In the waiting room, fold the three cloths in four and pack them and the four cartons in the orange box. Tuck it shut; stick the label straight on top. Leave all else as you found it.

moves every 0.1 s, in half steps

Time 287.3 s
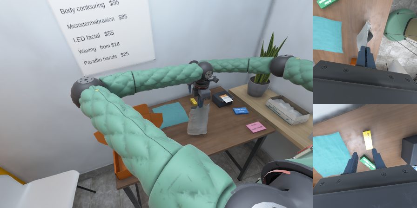C540 R552684499500600500597500526039e657606431 L544644407500600500521500402002e434569349

hold
hold
hold
hold
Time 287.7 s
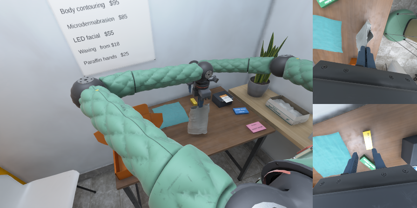C540 R552684499500600500597500526039e657606431 L544644407500600499521500402002e434569349

L499498496
hold
L497498497500496500500
L492496494500482500500
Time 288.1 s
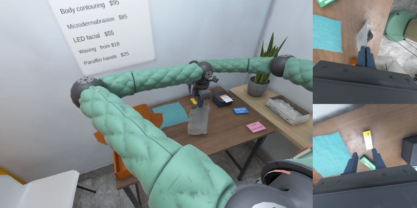C540 R552684499500600500597500526039e657606431 L544644407500600499522500403002e434569349

L484494491500470500500
L480494490501466502500e490500491
L479494488501464502500e487500487
L479496488500464500500e487504486
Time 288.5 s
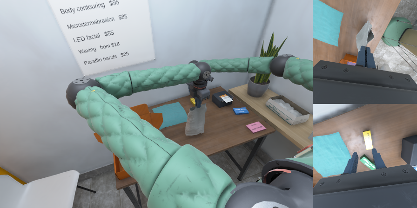C540 R551684499500600500597500526039e657606431 L540643406499600500544500410002e431568346

L479498488500464500500
L478494491500466500500
L475494490500464500500
L473496488500464500500
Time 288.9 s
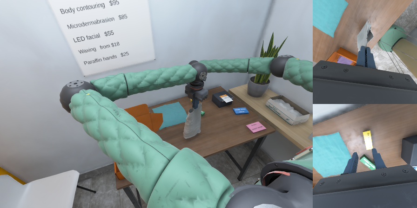C540 R552684499500600500597500526039e657607431 L536643404499600499565500424002e428568343

L472494486500464500500
L469496485500464500500
L469496485500464500500e482502479
L468496486500464500500
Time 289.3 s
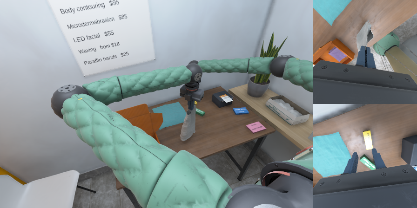C540 R552684499500600500597500526039e657607431 L530643402500600499583500444002e423568337

L468496486500466500500
L467498484500466500500
L463496485501464502500
L463496485501464502500
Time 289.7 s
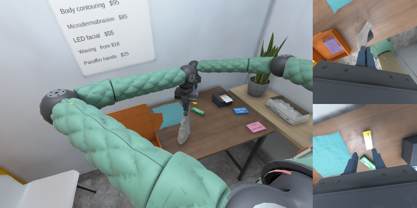C540 R552684499500600500597500526039e657606430 L522643399499600499594500467002e419568331

L462496483500464500500
L460496482500464500500e481502469
L458496483500464500500
L456496483500464500500
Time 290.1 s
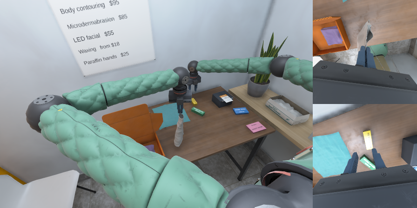C540 R551684499500600500597500526039e657607431 L514643397499600499600500492002e414568323

L454496482500466500500
L448500478500468500500
L441500476501470502500
L437500477501472502500e473504448
